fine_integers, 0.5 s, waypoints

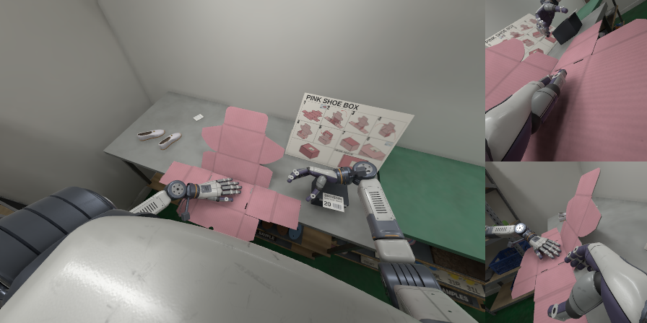R 442 -87 957, -72 48 -49, 51 85 8, 80, tips 15 -1 124, 21 94 125, 4 94 125, -12 95 122, -28 96 107. L 346 213 816, 18 -25 -95, -56 77 -31, 26, tips 56 -104 74, 26 -139 102, 4 -149 107, -18 -142 101, -40 -123 85. Base. Head 21 56. Camera 118 24 1530, 53 20 -83, 35 -94 0
44219,-8726,95669,-5156,-20498,-4115,7982,1474,-52,12428,2106,9435,12542,403,9425,12502,-1248,9535,12155,-2779,9556,10680,34582,21331,81579,-9372,28612,-4501,2552,5584,-10360,7387,2602,-13930,10158,385,-14896,10690,-1802,-14165,10149,-3988,-12347,8468,0,0,0,3590,9710

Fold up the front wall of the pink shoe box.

29176,-10120,95528,-6667,-19074,-5619,7993,1469,-8,12455,2106,9346,12547,404,9433,12496,-1253,9560,12158,-2780,9567,10683,34442,22716,84940,-8966,29063,-3848,2738,5665,-10325,7396,2709,-14355,9644,393,-14974,10613,-1799,-14440,9758,-3978,-12324,8410,3,3,1,3591,9708
